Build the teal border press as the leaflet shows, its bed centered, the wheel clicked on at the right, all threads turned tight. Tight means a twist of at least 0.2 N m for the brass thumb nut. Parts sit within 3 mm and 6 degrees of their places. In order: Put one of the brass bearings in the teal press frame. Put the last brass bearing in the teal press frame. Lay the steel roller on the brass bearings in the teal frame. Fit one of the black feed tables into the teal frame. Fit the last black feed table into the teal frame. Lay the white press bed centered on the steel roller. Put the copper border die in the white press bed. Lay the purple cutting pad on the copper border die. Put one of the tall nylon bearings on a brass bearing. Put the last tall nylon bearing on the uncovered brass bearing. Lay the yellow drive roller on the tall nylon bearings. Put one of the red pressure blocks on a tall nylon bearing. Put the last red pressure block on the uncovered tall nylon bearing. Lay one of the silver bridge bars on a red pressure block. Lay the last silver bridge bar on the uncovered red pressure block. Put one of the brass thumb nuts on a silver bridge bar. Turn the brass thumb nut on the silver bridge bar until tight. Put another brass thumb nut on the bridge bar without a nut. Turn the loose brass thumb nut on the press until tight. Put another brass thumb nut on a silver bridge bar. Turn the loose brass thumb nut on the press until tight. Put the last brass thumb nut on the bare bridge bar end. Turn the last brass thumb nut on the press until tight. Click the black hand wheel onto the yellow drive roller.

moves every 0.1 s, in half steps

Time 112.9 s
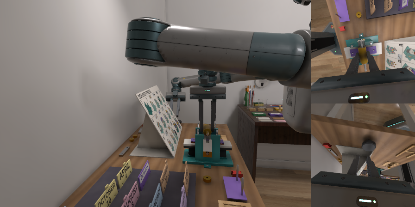C510 R523576550486571431598500480028e613515569 L546564436500600500402500521029e495486369

hold
hold
L502504497
L502508497
L502512497499500502500
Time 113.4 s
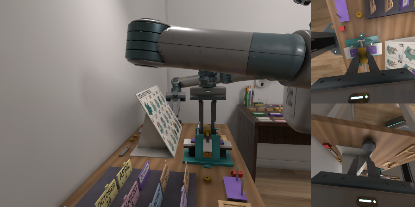C510 R523576550486571431598500480028e613515569 L546564436500600500402500521029e495487369

L502514497
L501518496
L501520496500500500500
L501520496
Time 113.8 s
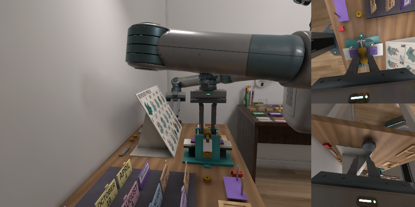C510 R523576550486571431598500480028e613515569 L546568436500600499402500521029e495489370

L501520498
hold
hold
hold
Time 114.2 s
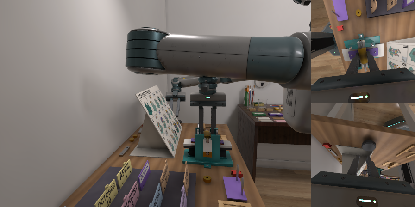C510 R523576550486571431598500480028e613515569 L546570436500600499402500521029e495491370

hold
L502500497500500500510
L501500496500500500508
L501496496
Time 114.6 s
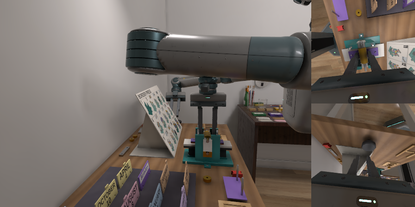C510 R523576550486571431598500480028e613515569 L546571436500600499402500521037e495491370

L500478497
L501456498
L501428498500496500500e507444493
L498410496497490500500e508434489
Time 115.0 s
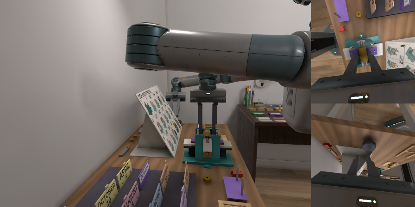C510 R523576550486571431598500480028e613515569 L546565436500600499402500521037e495487370

L493414493494474501500e511432491
L488430489490456500463
L481452485486434500500
L475468483482416497500
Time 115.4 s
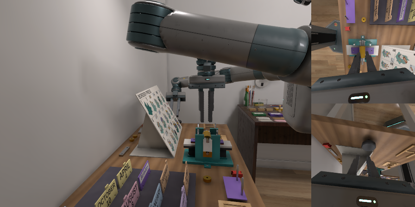C510 R523576550486571431598500480028e613515569 L544554435500600495400500505019e497477368

L474480482479404495500e505476489
L473484479479398492500e504482481
L472486481478396490500e501488471
L471490482480396486500e498500462
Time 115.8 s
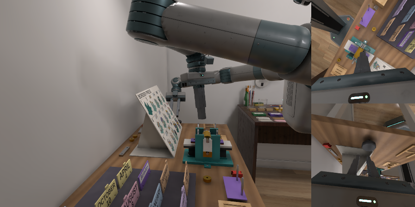C510 R523576550486571431598500480028e613515569 L540550432510598485415501447000e498473365

L467498484483398483500e494510449
L463504484487398481500e493518437
L457512485488398479500
R501498496500498500472 L450518487492398477500
